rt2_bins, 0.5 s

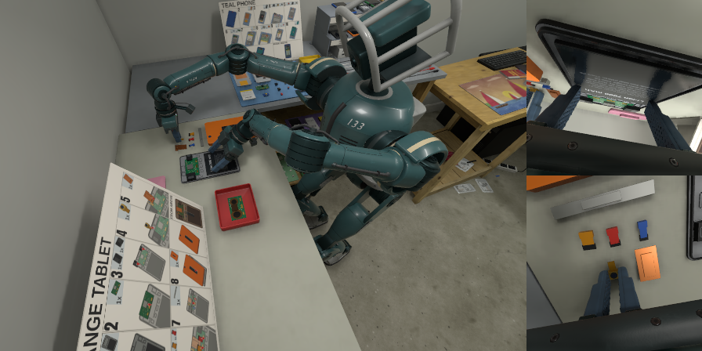R 593 -342 867, 0 -1 -100, 16 99 -1, 12. L 497 -168 873, 74 -12 -66, 15 99 0, 86. Base. Camera 562 432 1516, -24 -56 -79, -91 41 -1

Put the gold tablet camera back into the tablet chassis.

0 128 130 135 128 128 128 255 128 128 128 128 128 128 55 128 128 128
